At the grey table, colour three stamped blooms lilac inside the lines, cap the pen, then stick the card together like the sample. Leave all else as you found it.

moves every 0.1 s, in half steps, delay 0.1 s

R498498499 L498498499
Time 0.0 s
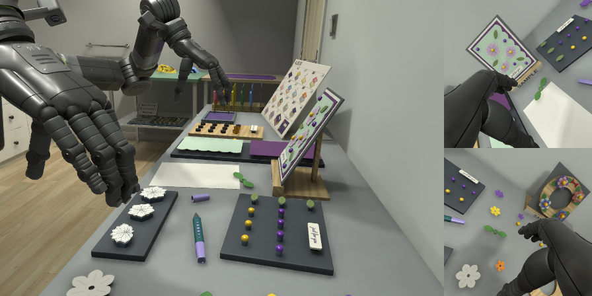C519 R462534328500600500596500471096t515488623i521606624m504606625r487607622l472604602e401507268 L487533439500600500404500529096t515512623i521394624m504394625r487393622l472396602e431528502

B498504505
B492515519
B484529536
B477540549
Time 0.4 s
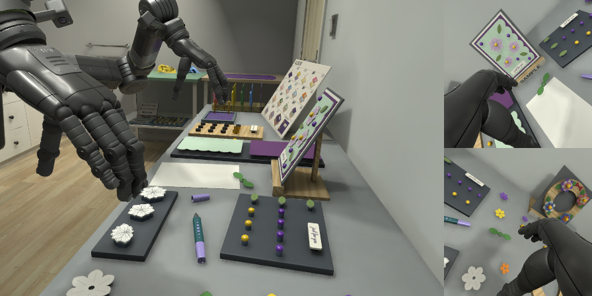C519 R464535339499600501597501476096t515488623i521606624m504606625r487607622l472604602e406507278 L483533450500600501403499524096t515512623i521394624m504394625r487393622l472396602e423528513

B474545555
L495498506 B476543552
B480535543
B488521527
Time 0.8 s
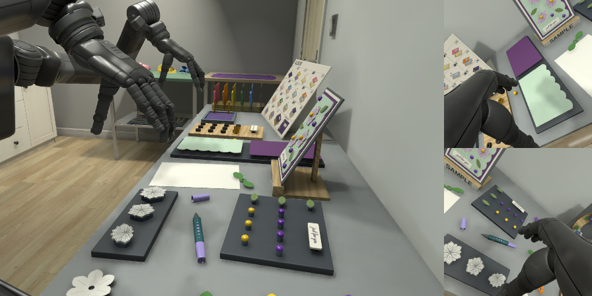C519 R464534381500600499600500492096t515488623i521606624m504606625r487607622l472604602e417507308 L466533494500600499400500508096t515512623i521394624m504394625r487393622l472396602e398528543

hold
hold
hold
hold
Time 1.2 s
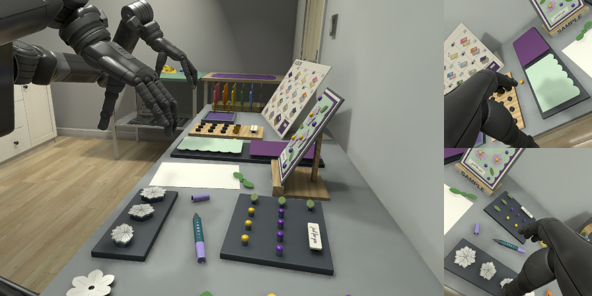C519 R465535381499600500600501493096t515488623i521606624m504606625r487607622l472604602e417507310 L465533494500600500400500507096t515512623i521394624m504394625r487393622l472396602e396528545

hold
hold
hold
hold
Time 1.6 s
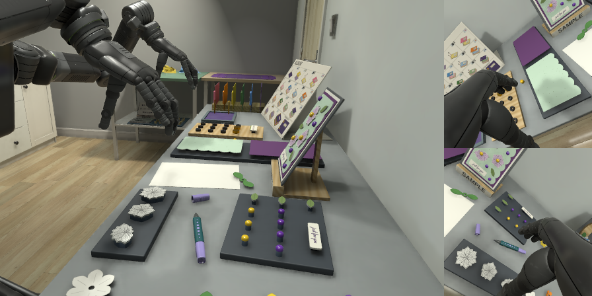C519 R464534383500600500600500493096t515488623i521606624m504606625r487607622l472604602e418507311 L464533496500600500400500507096t515512623i521394624m504394625r487393622l472396602e395528546

hold
R498498499
R494500503504502502500
R492504507507504504500
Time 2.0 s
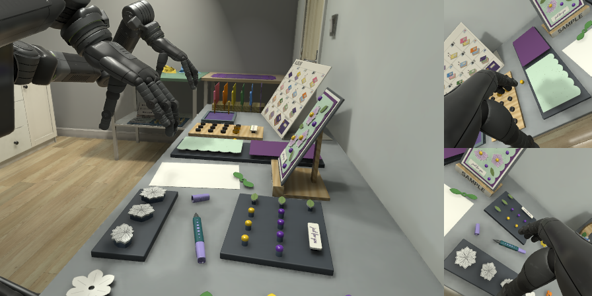C519 R464535383499600501600501493096t515488623i521606624m504606625r487607622l472604602e418507311 L464533496500600500400500507096t515512623i521394624m504394625r487393622l472396602e395528545

R489508508512506508500e497500496
R487512511519508512500e496498495
R484516514523512516500e495502493
R478518520527516518500e495502493
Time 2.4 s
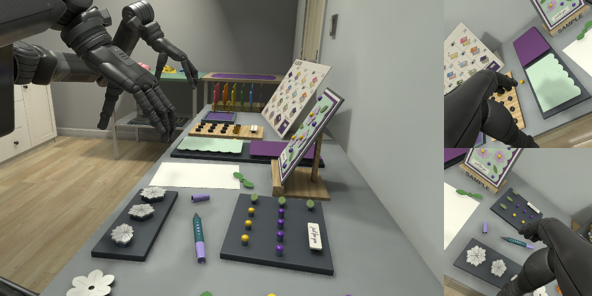C519 R462537386491599512599510488096t515488623i521606624m504606625r487607622l472604602e418507310 L464533496500600500400500507096t515512623i521394624m504394625r487393622l472396602e395528545

R475518526531520523500e495502493
R472518528534524529500e495504493
R469518529539528534500e493506492
R467514533542534537500e490504488
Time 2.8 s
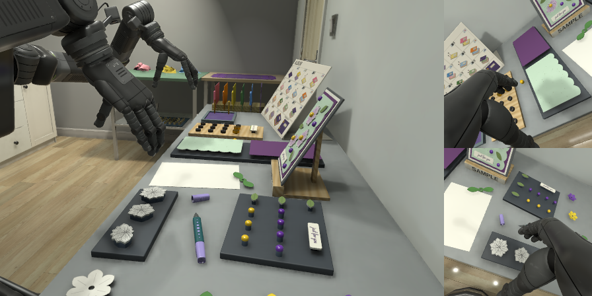C519 R456541393477590538592533477096t515488623i521606624m504606625r487607622l472604602e416508308 L464533496500600500400500507096t515512623i521394624m504394625r487393622l472396602e395528545

R465510533543540543500e490506488
R466504536544544550500e492508489
R467498537545550557500e490506488
R471490539547556562500e488506485
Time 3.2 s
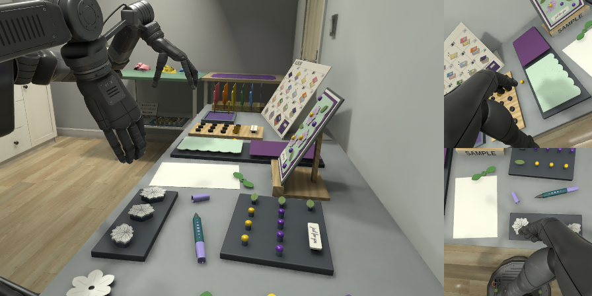C519 R449542402468563571565569468096t515488623i521606624m504606625r487607622l472604602e414509306 L464533496500600500400500507096t515512623i521394624m504394625r487393622l472396602e395528545

R474480541549562570500e489506487
R481472542551564580500e488512485
R490460542553568588500e489510487
R502448544555570594500e491512491
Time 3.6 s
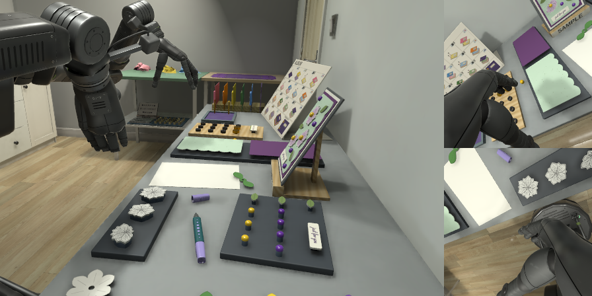C519 R446533413490513599495599487096t515488623i521606624m504606625r487607622l472604602e412511303 L464533496500600500400500507096t515512623i521394624m504394625r487393622l472396602e395528545

R520434544560568597500e493516492
R537426542563564591500e497518496
R551424533564558581500e502520501
R560424524562554568500e504522502
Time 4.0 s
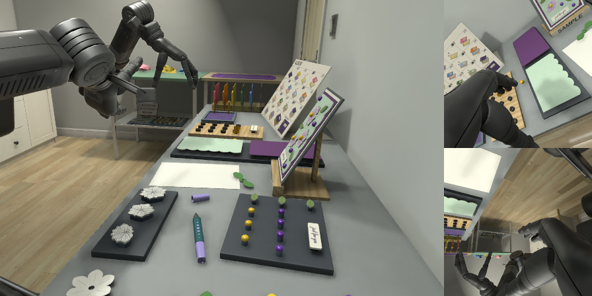C519 R454519421531481593447578534096t515488623i521606624m504606625r487607622l472604602e411513302 L464533496500600500400500507096t515512623i521394624m504394625r487393622l472396602e395528545

R570428513560552558500e508524506
R576434501557552550500e509522509
R579446487552552547500e511522513
R581456474548552547500
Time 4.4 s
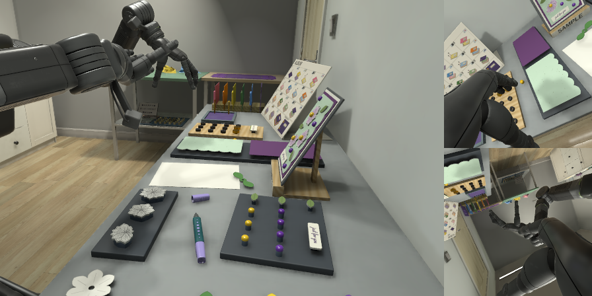C519 R472506421571469563446533577096t515488623i521606624m504606625r487607622l472604602e413517304 L464533496500600500400500507096t515512623i521394624m504394625r487393622l472396602e395528545

R583468462546554551500
R581480452543554552500e510514512
R574496444541554555500e511514513
R565514439538552558500e510512512
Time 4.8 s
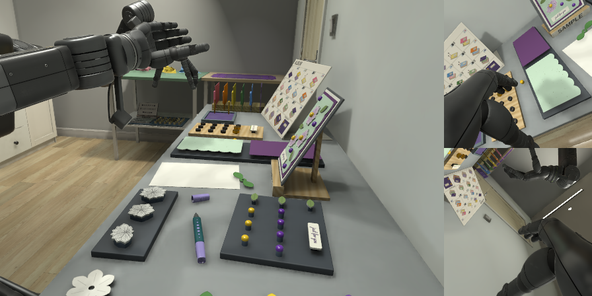C519 R490504410596489524475490596096t515488623i521606624m504606625r487607622l472604602e415519306 L464533496500600500400500507096t515512623i521394624m504394625r487393622l472396602e395528545

R555526434536550561500e509504509
R542536432537550564500e507500508
R527554431537550568500e506496505
R513562432539548572500e503488504
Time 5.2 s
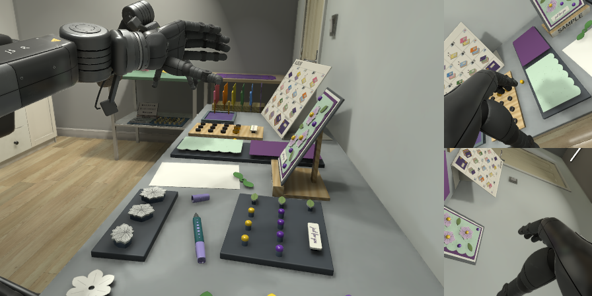C519 R499514396594533492520464591096t515488623i521606624m504606625r487607622l472604602e416520307 L464533496500600500400500507096t515512623i521394624m504394625r487393622l472396602e395528545

R497570436538546574500e500484500
R483566442537544571500e496480495
R473560448536542566500e496478495
R468550454535540559500e491476491
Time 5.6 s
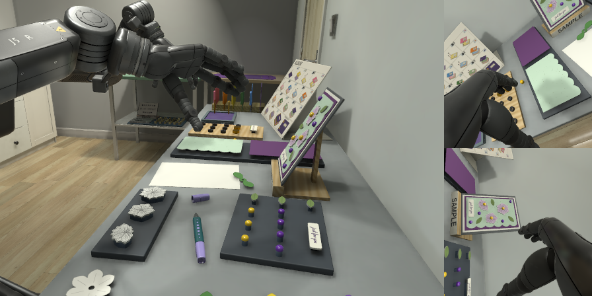C519 R496529383562577482564464567096t515488623i521606624m504606625r487607622l472604602e415516306 L464533496500600500400500507096t515512623i521394624m504394625r487393622l472396602e395528545

R465544459533538553500e491478491
R464534466530536547500e489476490
R464528470525534542500e489478490
R466518474524532537500e490476493
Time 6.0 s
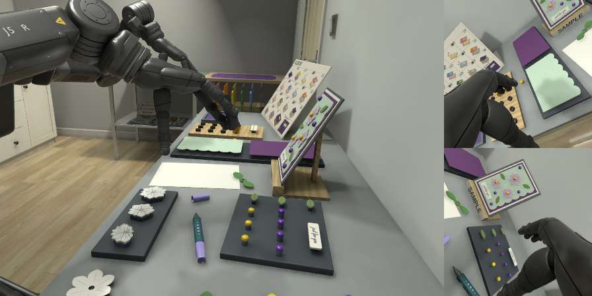C519 R487539376524597491591481538096t515488623i521606624m504606625r487607622l472604602e413511304 L464533496500600500400500507096t515512623i521394624m504394625r487393622l472396602e395528546

R469516477520528531500e492486494
R472512481518526527500e492486494
R474508484515522523500e492488494
R480504487511518517500e492488494
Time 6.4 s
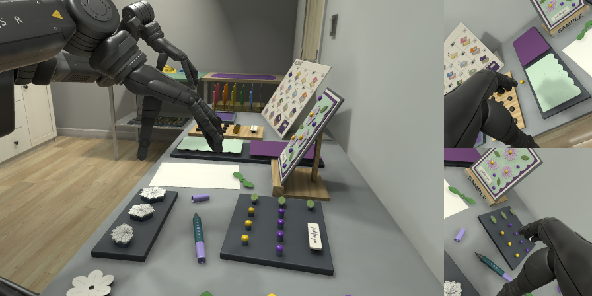C519 R481542373505600500598495520096t515488623i521606624m504606625r487607622l472604602e411508302 L464533496500600500400500507096t515512623i521394624m504394625r487393622l472396602e395528545

R485502490509512514500
R489500494504508509500
hold
hold
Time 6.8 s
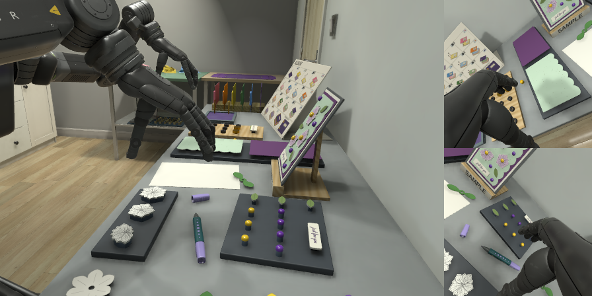C519 R479542372499600503599500514096t515488623i521606624m504606625r487607622l472604602e411508302 L464533496500600500400500507096t515512623i521394624m504394625r487393622l472396602e395528545

hold
hold
hold
R496498498
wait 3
R498500499t500505501i500495501m500495500r500495500l500497502
R501502498t500510501i500490501m500489500r500489500l500492504
R504508497t500511501i500488501m500488500r500488500l500491505
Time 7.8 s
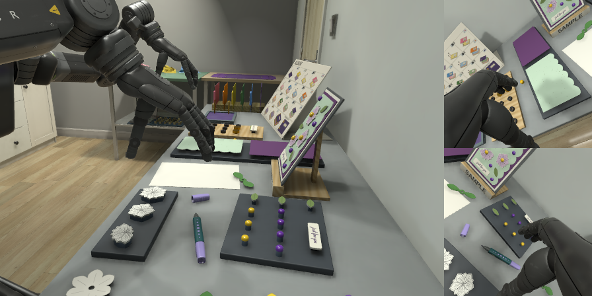C519 R479542372499600503599500515096t515490624i521603625m504604625r488604622l472603603e411508302 L464533496500600500400500507096t515512623i521394624m504394625r487393622l472396602e395528545

R506514497t500513500i500488500m500488500r500488500l501492504
R508518497t500512500i500489500m500488500r500488500l501493503
R511518497t500512500i500489500m500488500r500488500l501491502
R513520497503500499500t500514500i500488500m500488500r500488500l500489502
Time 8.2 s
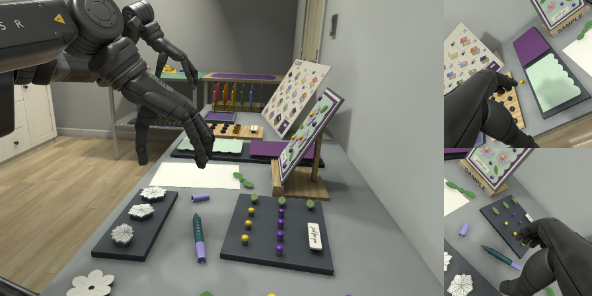C519 R481545372499600503599500515067t515506624i521587625m504588625r488588622l473592608e411510302 L464533496500600500400500507096t515512623i521394624m504394625r487393622l472396602e395528545

R513522497t500512500i500488500m500488500r500488500l500489500
R510522498t500510500i500488500m500488500r500488500l500488500
R510520498t500509500i500495500m500489500r500493500l500489500
R511520497t500503500i500494500m500495500r500495500l500495500
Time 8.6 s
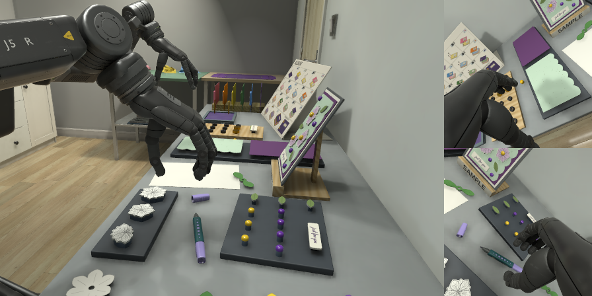C519 R484551371500600504599500515036t515521624i521572626m504572625r488572622l473575609e412512303 L464533496500600500400500507096t515512623i521394624m504394625r487393622l472396602e395528545

R511520497500502500500t500502500m500497500r500497500l500495500
R511522497t500499500i500499500r500497500
R511522497t500507499i500497499m500497499l500498500e504504505
R511520497t500502500i500499500m500499500
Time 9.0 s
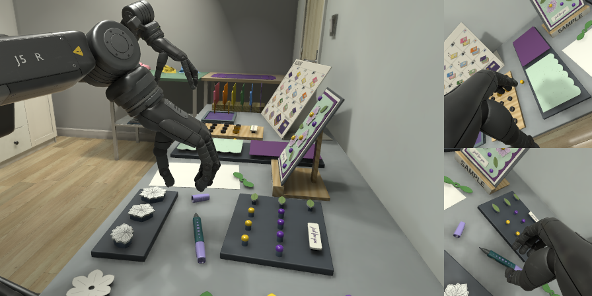C519 R486555371499600504599500514032t515522624i521570626m504569625r488569622l473571609e413514303 L464533496500600500400500507096t515512623i521394624m504394625r487393622l472396602e395528545

R513518497t500504499i500497499m500499499
R511522497t501509498i500494499m500498499
R511520497t500499500i500501500m500501500
R510518498t500498501i500502501
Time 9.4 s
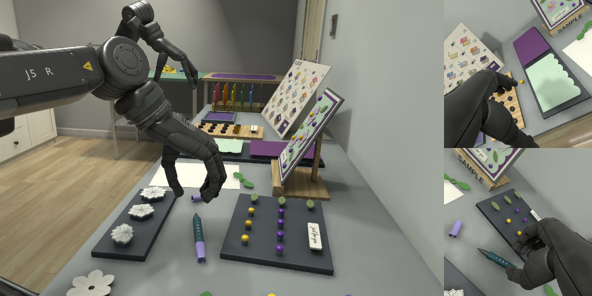C519 R489560371499600504599500514021t516530623i521565624m504567624r488569622l473571609e414516304 L464533496500600500400500507096t515512623i521394624m504394625r487393622l472396602e395528545

R507516499
R505512498
R504506497
hold
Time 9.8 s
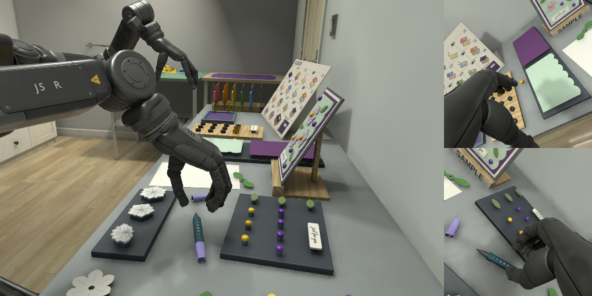C519 R491563371499600504599500514028t515526624i521568626m504568625r488569622l473571609e414517305 L464533496500600500400500507096t515512623i521394624m504394625r487393622l472396602e395528545

hold
hold
R498504499
R499514497
R498528495
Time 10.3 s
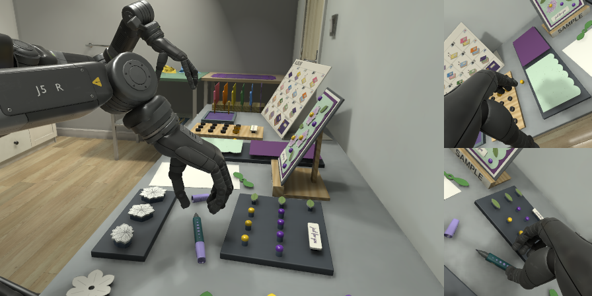C519 R491564370499600504599500514028t515526624i521568626m504568625r488569622l473571609e414518305 L464533496500600500400500507096t515512623i521394624m504394625r487393622l472396602e395528545

R498538495
R498542495
R498542495
R498532495
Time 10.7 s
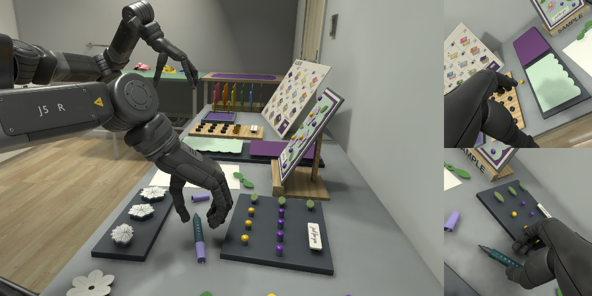C519 R491572370499600504599500514028t515526624i521568626m504568625r488569622l473571609e414522305 L464533496500600500400500507096t515512623i521394624m504394625r487393622l472396602e395528545

R499524497e500506500
R498514499
R498510499
R498506499
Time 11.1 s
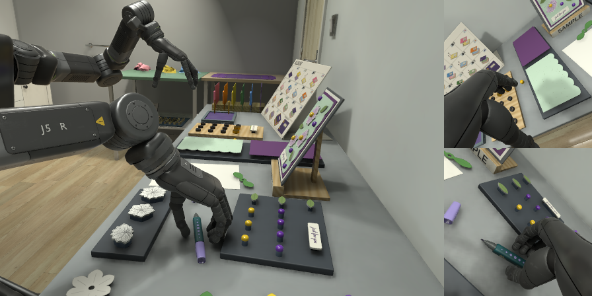C519 R491576369500600504599500514028t515525624i521568626m504568625r488569622l473571609e414523305 L464533496500600500400500507096t515512623i521394624m504394625r487393622l472396602e395528545

hold
R498508499
hold
L498498499
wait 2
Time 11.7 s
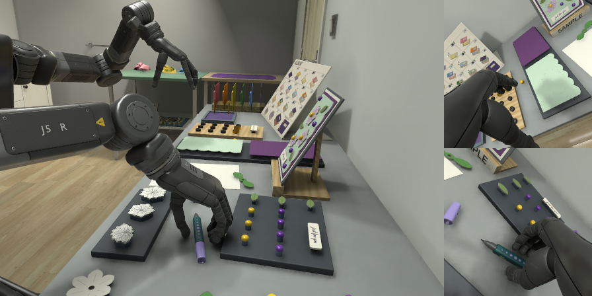C519 R491576369499600504599500514028t515525624i521568626m504568625r488569622l473571609e414523305 L464533496500600500400500507096t515512623i521394624m504394625r487393622l472396602e395528545

R496504498
R496502498t500503500i500497500m500498501r500497500l500497500
Rt500506500i500494500m500496501r500495500l500495500
Rm500495500r500495500
Rt500505500i500495500m500495500r500495500l500495500
R496502498t500501500i500499500m500499500l500496500
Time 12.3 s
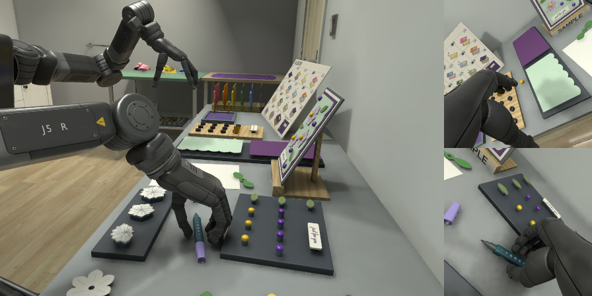C519 R491576370500600504599500514019t515530625i521563626m504564625r488564622l473566609e414523305 L464533496500600500400500507096t515512623i521394624m504394625r487393622l472396602e395528546

Rt501513496i500493498m500497499
Rt502524491i499487495m500494497r500499500
Rt503526490i499485495m500493498r500497500l500498500
Rt502516495i499489497m500496499r500496499l500495500
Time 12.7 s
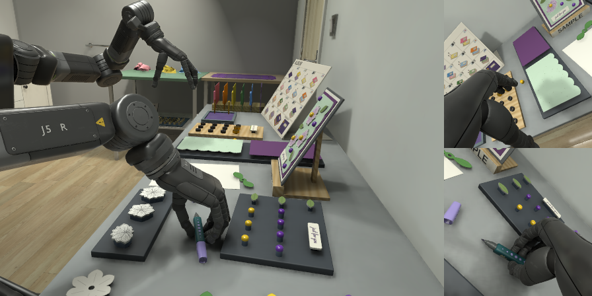C519 R491577369500600504599500514010t515535623i521560625m504561624r488562622l473563609e414523305 L464533496500600500400500507096t515512623i521394624m504394625r487393622l472396602e395528546

Rt502514495i500489496
Rt501513496i500491497m500497499r500496498
Rt500510496i500492497m500499499r500497499
Rt500508498i500494498r500498499
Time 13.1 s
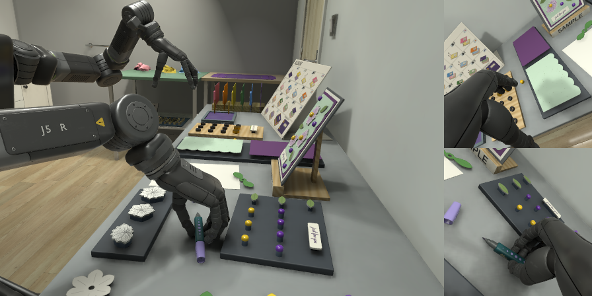C519 R491577369500600504599500514010t516535624i521560625m504560625r487560621l472558609e414523305 L464533496500600500400500507096t515512623i521394624m504394625r487393622l472396602e395528546

Rt500507498r500499500
Rm501500500
hold
hold
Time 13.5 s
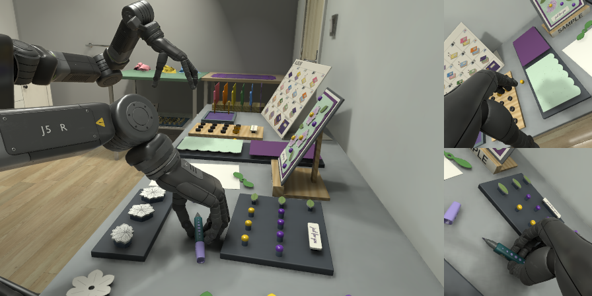C519 R491577369500600504599500514011t516534624i521560625m504561624r487560622l472558609e414523305 L464533496500600500400500507096t515512623i521394624m504394625r487393622l472396602e395528546

R498498499
R498492499
R498480499
R497466501500498500500
R496456500498494499500
